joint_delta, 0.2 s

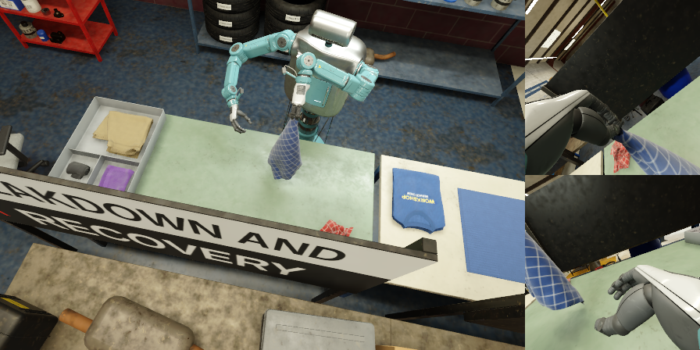R joints 26 59 -34 100 110 -30 18, 501 -212 180, 0 89 -46, 100 0 0, 49, tips 15 15 125, 21 79 126, 4 79 126. L joints 125 8 -81 72 61 -106 77, 565 67 533, 23 10 -97, -88 -40 -25, 0, tips 15 -49 121, 22 -56 126, 4 -49 122. Torso joints 355. Base. Camera 1387 331 1585, -42 -20 -89, -51 86 5

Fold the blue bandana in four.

R500500500499500500499499t500500500i500500500m500500500 L527470445446528484546500t504477486i497524488m500505498 B500500500
